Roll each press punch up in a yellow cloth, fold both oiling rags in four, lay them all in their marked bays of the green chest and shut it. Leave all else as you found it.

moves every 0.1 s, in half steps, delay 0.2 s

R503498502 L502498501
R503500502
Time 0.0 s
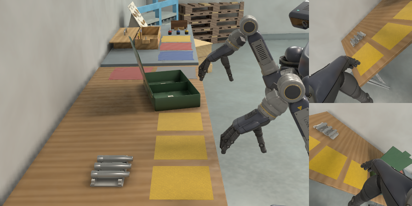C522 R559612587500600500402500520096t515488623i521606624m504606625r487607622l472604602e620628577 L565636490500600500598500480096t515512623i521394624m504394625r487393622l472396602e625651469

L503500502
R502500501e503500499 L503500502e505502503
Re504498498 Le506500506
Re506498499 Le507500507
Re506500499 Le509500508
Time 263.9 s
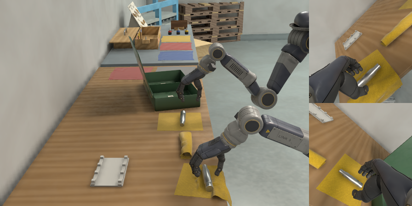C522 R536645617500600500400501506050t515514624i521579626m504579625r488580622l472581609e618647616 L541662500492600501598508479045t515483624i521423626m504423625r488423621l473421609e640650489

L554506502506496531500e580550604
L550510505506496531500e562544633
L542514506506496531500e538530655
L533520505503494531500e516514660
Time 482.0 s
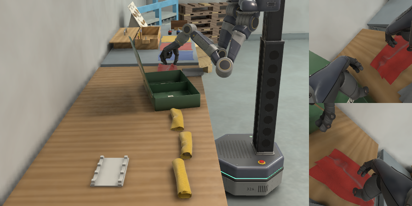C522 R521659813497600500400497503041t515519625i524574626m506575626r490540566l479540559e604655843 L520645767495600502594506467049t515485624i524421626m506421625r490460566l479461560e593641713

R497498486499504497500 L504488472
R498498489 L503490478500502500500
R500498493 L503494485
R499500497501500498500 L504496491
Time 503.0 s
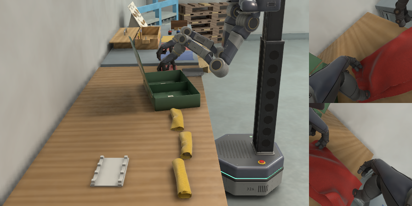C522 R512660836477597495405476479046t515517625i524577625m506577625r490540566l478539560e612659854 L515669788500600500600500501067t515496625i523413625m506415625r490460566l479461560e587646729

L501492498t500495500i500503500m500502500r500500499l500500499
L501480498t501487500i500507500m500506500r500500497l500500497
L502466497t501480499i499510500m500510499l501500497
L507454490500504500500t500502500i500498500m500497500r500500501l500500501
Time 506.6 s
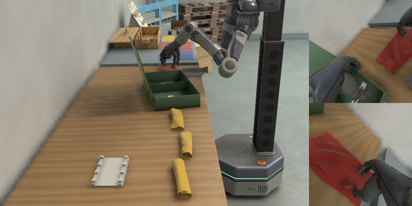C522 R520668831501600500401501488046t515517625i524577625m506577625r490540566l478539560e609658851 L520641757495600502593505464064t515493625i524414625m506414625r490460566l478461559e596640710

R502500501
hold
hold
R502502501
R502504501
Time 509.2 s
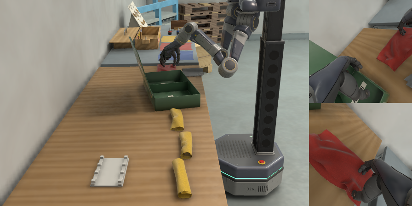C522 R520669835500600500401500488056t516512624i524582626m506583625r490540566l478539560e610658852 L521641757495600502593505464064t515493625i524414625m506414625r490460566l478461559e596640710

Rt500509499i500497499m500497499r500500498l501500498
Rt500512499i500495499m500495499r500500497
Rl501500497
Rt500508499i500495500m500496500r500500497
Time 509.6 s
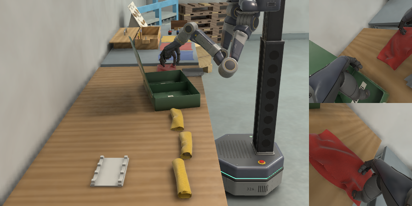C522 R520669836500600500401500488050t515516624i524580625m507581625r490540565l479539558e610658852 L520641757495600502593505464064t515493625i524414625m506414625r490460566l478461559e596640710

Rt500504500m500497500r500500497l500500498
Rt500501500r500500497l500500498
Rr500501498l500501498
Rt500499501m500499501
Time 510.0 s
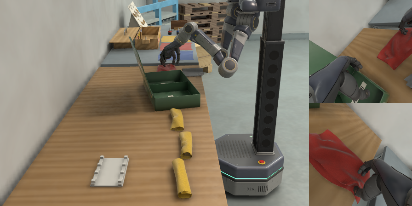C522 R519669836500600500401500488037t515524623i524576625m507576624r490540561l479539556e610658852 L520641757495600502593505464064t515493625i524414625m506414625r490460566l478461559e596640710

Rt500498501r499501501l500500501
Rr499500502
Rr500500503l500499502
Rl500500502
Rr500500502
Rl501500501
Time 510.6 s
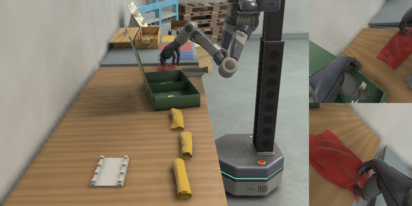C522 R519669836500600500401500488037t515524624i524575625m507575625r490541563l478540557e610658852 L520641757495600502593505464064t515493625i524414625m506414625r490460566l478461559e596640710

Rr500500501l501500501
R503502502500500500500t500495500i500502500m500502500r500500501
R503494502501500503500t500489501i500507501m500506501r500500502l500500502
R502484504499498504500t500485500i500511500m500510500
R501476506499496509500t500488500i500509500m500509500
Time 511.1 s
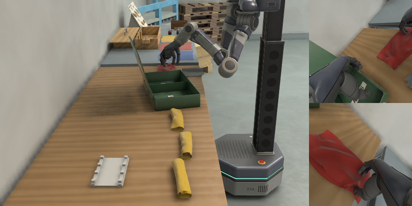C522 R519669836500600500401500488044t515519624i524578625m507578625r490541565l479540558e610658852 L520641757495600502593505464064t515493625i524414625m506414625r490460566l478461559e596640710

R498474511497496515500
R493476517496492521500
R488482521495490526500
R487490523493488529500
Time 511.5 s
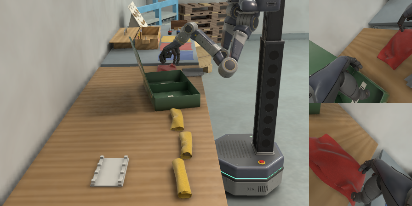C522 R518664838489599498402489484064t515507624i524586625m507586625r490541566l479539559e613659853 L520641757495600502593505464064t515493625i524414625m506414625r490460566l478461559e596640710

R487492523493488529500
R487492523493488529500
R488492521494490527500
R489494519494492523500
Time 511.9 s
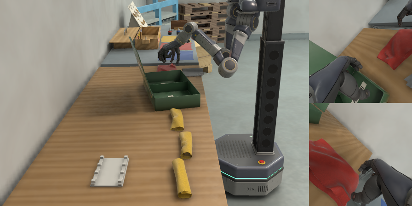C522 R514662842469595491408468477065t515507624i524586625m507587625r490541566l479539559e620661855 L520641757495600502593505464064t515493625i524414625m506414625r490460566l478461559e596640710

R492496516495492518500
R494496513494494516500
R495496511497496512500
R497496508499498509500
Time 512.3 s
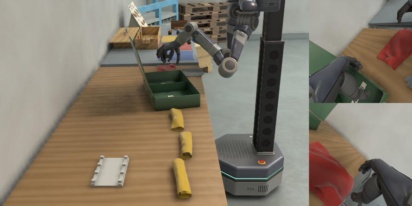C522 R511660846456589485416454473065t515507624i524586625m507587625r490541566l479539559e624662856 L520641757495600502593505464064t515493625i524414625m506414625r490460566l478461559e596640710

R499498504499498504500
hold
hold
hold
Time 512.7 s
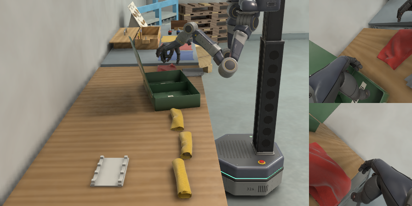C522 R510660847453587484418450472065t515507624i524586625m507587625r490541566l479539559e625662856 L520641757495600502593505464064t515493625i524414625m506414625r490460566l478461559e596640710

hold
hold
R503500499
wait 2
R502502501
R500504500499500502500
R499508502
R499512502499500502500
R499514502501500503500
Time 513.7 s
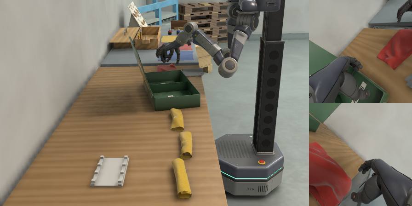C522 R510661846452586484418450472065t515507624i524586625m507587625r490541566l479539559e625662856 L520641757495600502593505464064t515493625i524414625m506414625r490460566l478461559e596640710

R499516502499500504500
R499518502
R499518502499500502500
R499518502499500502500
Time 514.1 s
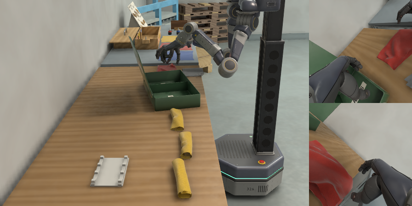C522 R509665847451585483419448472065t515507624i524586625m507587625r490541566l479539559e627662856 L520641757495600502593505464064t515493625i524414625m506414625r490460566l478461559e596640710

R500518500
R503518499
R504518498
R501516496
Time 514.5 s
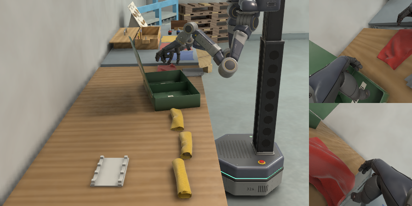C522 R509669847450585483420447473065t515507624i524586625m507587625r490541566l479539559e628662856 L520641757495600502593505464064t515493625i524414625m506414625r490460566l478461559e596640710

R501512491
R502506487500498500500
R501502484500496500500
R499500483
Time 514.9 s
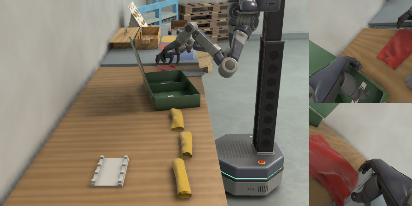C522 R509672845450585483420447473065t515507624i524586625m507587625r490541566l479539559e629662856 L520641757495600502593505464064t515493625i524414625m506414625r490460566l478461559e596640710

R499498483500496500500
R503492485500494500500
R502486489499490502500
R502482494499488502500
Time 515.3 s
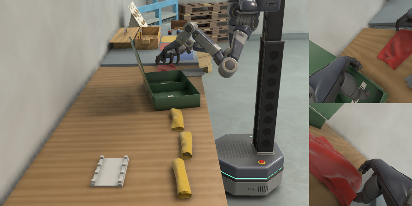C522 R509672841451585481421447470065t515507624i524586625m507587625r490541566l479539559e628662856 L520641757495600502593505464064t515493625i524414625m506414625r490460566l478461559e596640710

R504482498500488500500
R504482498500486500500
R502484497500484500500
R502488497500484500500
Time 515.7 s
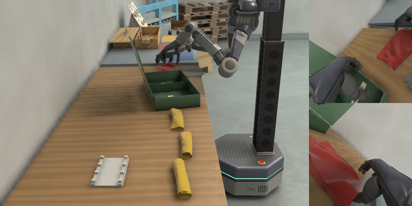C522 R509669840452585477424447463065t514506624i524586625m507587625r490541566l479539559e625662857 L520641757495600502593505464064t515493625i524414625m506414625r490460566l478461559e596640710

R504490498500484500500
R504492498500484500500
R504492498500486500500
R503494499498492499500
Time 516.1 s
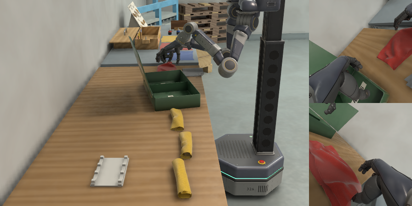C522 R509666839455585472429447454066t514506624i524586625m507587625r490541566l479539559e621661857 L520641757495600502593505464064t515493625i524414625m506414625r490460566l478461559e596640710

R503496499498494499500
hold
hold
hold
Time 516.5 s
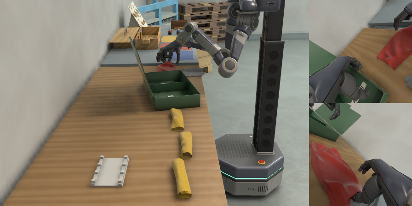C522 R510665838458585468432447449065t515507624i524586625m507587625r490541566l479539559e619661858 L520641757495600502593505464064t515493625i524414625m506414625r490460566l478461559e596640710

hold
R503500499500496500500
R503498499499492502500
R503496499499488502500
R504496498500482500500
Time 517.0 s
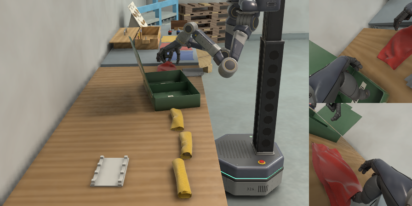C522 R510665838458585467434447447065t515507624i524586625m507587625r490541566l479539559e618660858 L520641757495600502593505464064t515493625i524414625m506414625r490460566l478461559e596640710

R505496496500476500500
R506494494499474502500
R505494496499472502500
R506496494499470502500e459486504
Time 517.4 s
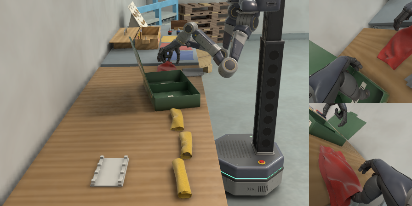C522 R511665837464584460443446438065t515507624i524586625m507587625r490541566l479539559e613659860 L520641757495600502593505464064t515493625i524414625m506414625r490460566l478461559e596640710

R508498496497470501500
R508498496498470499500
R507498497500472500500
R507498497500472500500
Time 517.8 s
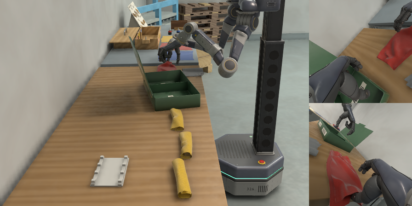C522 R512664835475584451461445426065t515507624i524586625m507587625r490541566l479539559e604656861 L520641757495600502593505464064t515493625i524414625m506414625r490460566l478461559e596640710

R508496496497472501500
R506496494497472501500
R505498496500476500500
R506498499500480500500
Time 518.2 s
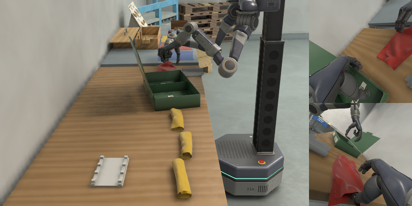C522 R514664834485583446478444420065t515507624i524586625m507587625r490541566l479539559e596652864 L520641757495600502593505464064t515493625i524414625m506414625r490460566l478461559e596640710

R506498499500484500500
R504498498500486500500
R504498498500490500500
R503498499500494500500
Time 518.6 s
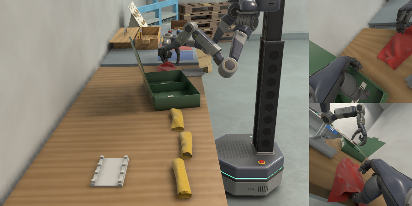C522 R515664833491583445487444418065t515507624i524586625m507587625r490541566l479539559e591648866 L520641757495600502593505464064t515493625i524414625m506414625r490460566l478461559e596640710

R503500499500496500500
hold
hold
R502500504t500506500i500495500m500496500
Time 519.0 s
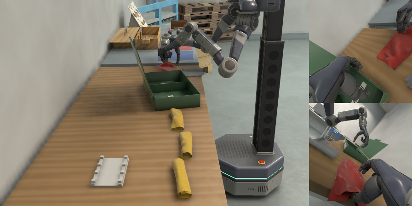C522 R515664833493583445490444418065t515507624i524586625m507587625r490541566l479539559e590647866 L520641757495600502593505464064t515493625i524414625m506414625r490460566l478461559e596640710

R503502507m500495500
R503504509497500501500t500506500i500495500m500495500
R503506509t500505500i500495500m500495500
R503504509t500504500i500495500m500495500
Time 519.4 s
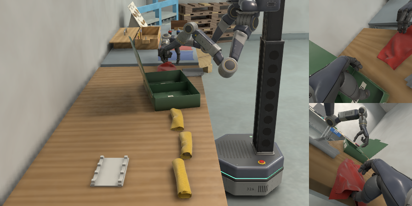C522 R515664834493583444489443418055t515512624i524582625m507582625r490541566l479539559e590647866 L520641757495600502593505464064t515493625i524414625m506414625r490460566l478461559e596640710

R503504509t500504500i500495500m500495500
R503504509t500503500i500495500m500495500
R503504509497500501500t500503500i500495500m500495500
R503506509t500503500i500495500m500495500
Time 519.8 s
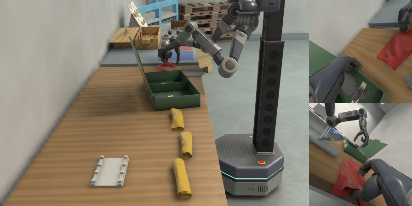C522 R515666837493582443490443419041t515519624i524574625m506575625r490541566l479539559e590647867 L520641757495600502593505464064t515493625i524414625m506414625r490460566l478461559e596640710

R503506509t500503500i500495500m500495500
R504506508t499502500i500495500m500495500
R504506508t499502501i500495500m500495500
R503506509497500501500t500502501i500495500m500495500
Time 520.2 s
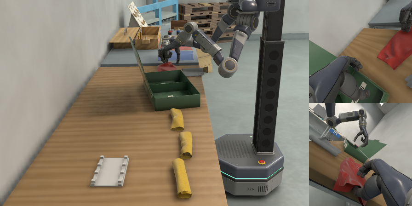C522 R515667838493581443490442419030t515524624i524569625m506569625r490541566l479539559e590647868 L520641757495600502593505464064t515493625i524414625m506414625r490460566l478461559e596640710

R502504508t500503500i500495500m500495500
R502502504t500505500i500495500m500495500
Rt500505500i500495500m500495500
Rt500505500i500495500m500495500
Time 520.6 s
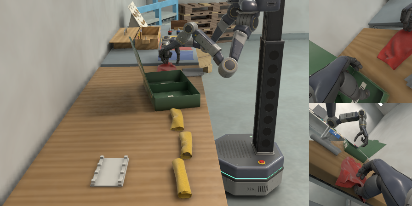C522 R516668840493581442490441420021t515527624i524562625m506563625r490541566l479539559e590647868 L520641757495600502593505464064t515493625i524414625m506414625r490460566l478461559e596640710

Rt500505500i500495500m500494500
Rt500506500i500495500m500494500
Rt500506500i500495500m500494500
Rt500507500i500494500m500494500
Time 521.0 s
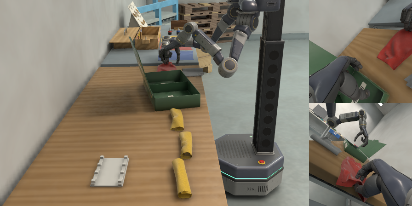C522 R516668840492581442490441420010t515531625i524556626m506556626r490541566l479539559e590647868 L520641757495600502593505464064t515493625i524414625m506414625r490460566l478461559e596640710

Rt501508499i500494499m500494499
Rt501504499i500494498m500494499
Rt501510497i499496498m499496498
Rt501512497i498496499r500500499l500500499
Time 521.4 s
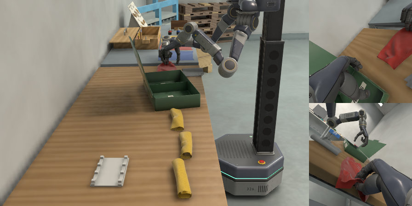C522 R516668840492581442490441420001t514534625i525551625m507550626r490541566l479539559e590647869 L520641757495600502593505464064t515493625i524414625m506414625r490460566l478461559e596640710

Rr500500498l500500498
R502498497500500500500
R502494494503500499500m500496498r500500498
R500488493504500501500t502512496i499495498
